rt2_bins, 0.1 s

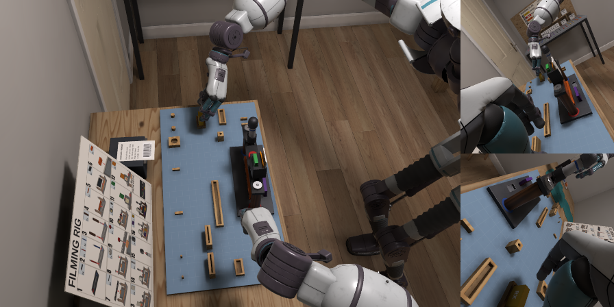R 773 -259 83, 50 0 -87, 1 100 0, 35, tips 22 20 153, 22 96 155, 8 54 93. L 689 286 189, 5 -20 -98, -22 95 -21, 37, tips 21 -29 153, 34 -86 155, 9 -87 154. Base. Camera 828 760 1167, -9 -60 -79, -99 13 1

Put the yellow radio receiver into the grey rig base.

0 129 128 128 128 128 128 180 128 128 128 128 128 128 128 128 128 128 128 128 128 128 128 176 128 128 128 128 128 128 128 128 128 128 128 128
